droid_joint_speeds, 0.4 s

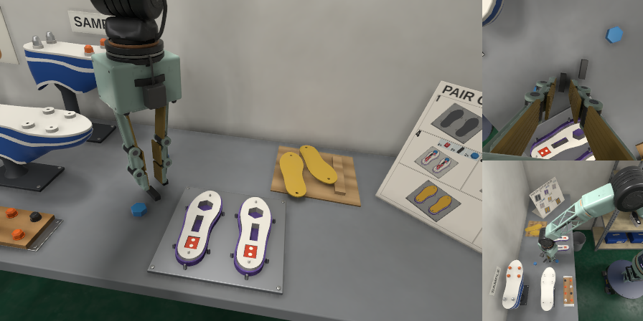R joints 2 56 83 0 41 -51, 932 -39 58, 0 -1 -100, 76 -65 0, 27. Torso joints 166. Camera 444 -264 453, 82 7 -56, 13 -99 7

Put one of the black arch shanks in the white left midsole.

[-0.01, 0.01, 0.00, -0.01, -0.02, 0.01, 0.85, 0.000]
